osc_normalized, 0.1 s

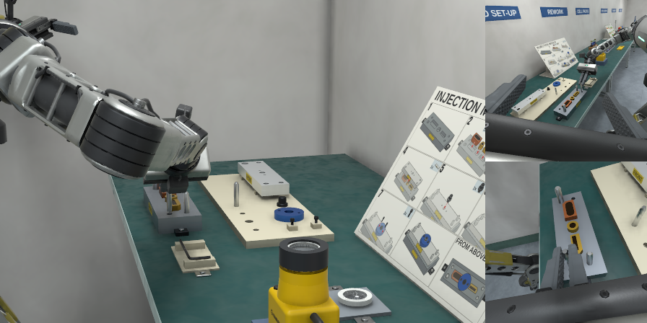R 336 -128 87, 22 79 -57, 96 -26 0, 9. L 253 288 318, 34 -94 -7, -89 -29 -35, 110. Base. Camera -229 -1406 471, 48 85 -24, 87 -49 0

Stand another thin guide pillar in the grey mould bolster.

[-0.001, -0.001, -0.012, 0.000, 0.000, 0.000, 1.00, 0.000, 0.000, 0.000, 0.000, 0.000, 0.000, -1.00, 0.000, 0.000, 0.000]
